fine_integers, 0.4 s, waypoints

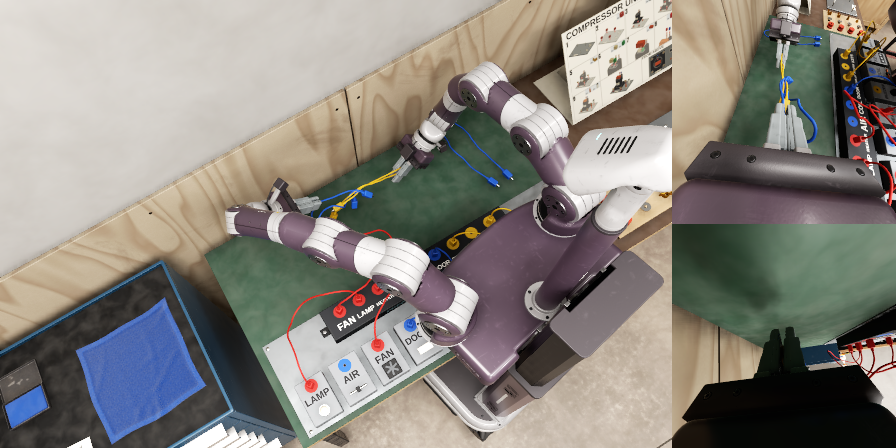R 483 -41 49, 8 73 -68, -99 11 0, 8. L 505 216 207, -12 -80 -58, -99 15 1, 3. Base. Camera -119 465 1554, 37 -17 -91, -64 -76 -12
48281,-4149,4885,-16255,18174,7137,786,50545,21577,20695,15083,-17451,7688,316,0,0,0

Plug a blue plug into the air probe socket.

48261,-4187,4861,-16257,18177,7138,680,50688,22503,21289,15098,-17466,7694,0,11,3,3
